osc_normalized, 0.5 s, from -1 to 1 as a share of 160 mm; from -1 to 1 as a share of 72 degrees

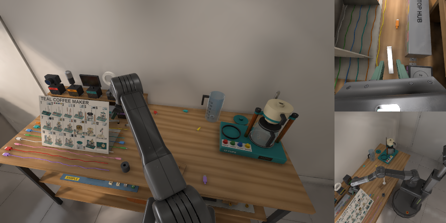R 654 489 72, -8 52 -85, 99 14 0, 32. Base. Camera -83 15 780, 76 11 -64, 15 -99 0

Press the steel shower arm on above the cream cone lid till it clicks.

[-0.004, -0.019, -0.122, 0.001, -0.006, 0.007, 0.42, 0.000, 0.000, 0.000]
